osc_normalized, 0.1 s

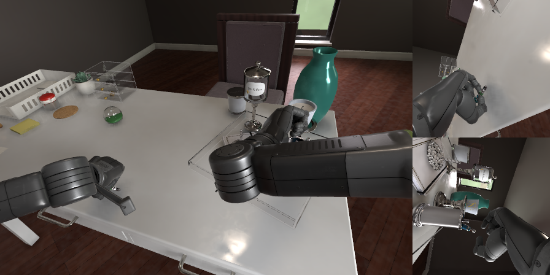R 591 -24 169, 47 -80 -38, 88 38 29, 11, tips 17 28 106, 18 65 108, 6 43 74, -10 40 66, -21 39 59. L 432 433 22, -2 47 -88, -100 -4 0, 0, tips 17 -37 105, 19 -55 107, 7 -45 64, -9 -41 57, -21 -41 52. Camera 188 35 479, 71 30 -63, 34 -94 -7

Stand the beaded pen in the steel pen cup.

[-0.133, -0.049, 0.023, 0.000, 0.000, 0.000, 0.46, -0.006, -0.022, 0.006, -0.004, 0.022, 0.003, 0.000, 0.000, 0.000, 0.000, 0.000, 0.000, 0.000, 0.000, 0.000, 0.008, -0.001, 0.111, 0.000, 0.000, 0.000, 1.00, -0.003, 0.021, 0.016, -0.004, -0.019, 0.013, 0.000, 0.000, 0.000, -0.003, -0.003, -0.007, 0.000, 0.000, 0.000]
